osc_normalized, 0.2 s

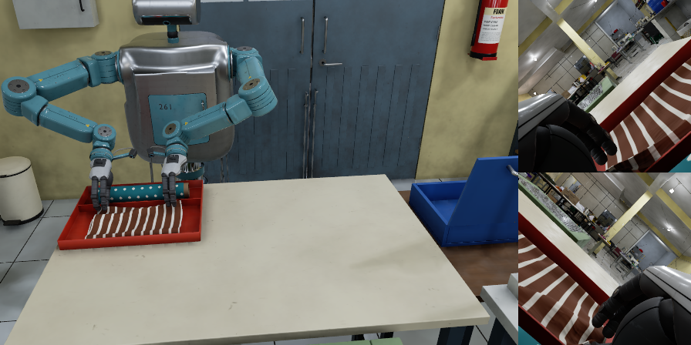R 531 -191 38, 42 1 -91, 91 1 42, 19, tips 16 30 125, 21 65 125, 4 64 125. L 529 -2 38, 42 0 -91, -91 -1 -42, 19, tips 15 -31 124, 21 -64 125, 5 -64 126. Base. Camera 1627 174 685, -89 6 -46, 8 100 -2

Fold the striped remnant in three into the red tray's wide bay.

[-0.008, -0.002, 0.025, 0.004, 0.050, 0.001, 0.62, -0.006, 0.006, 0.001, -0.004, -0.011, -0.001, 0.000, 0.000, 0.000, -0.008, 0.002, 0.023, 0.005, 0.043, 0.001, 0.60, 0.000, 0.000, 0.000, 0.000, 0.000, 0.000, -0.002, 0.010, -0.003, 0.000, 0.000, 0.000]
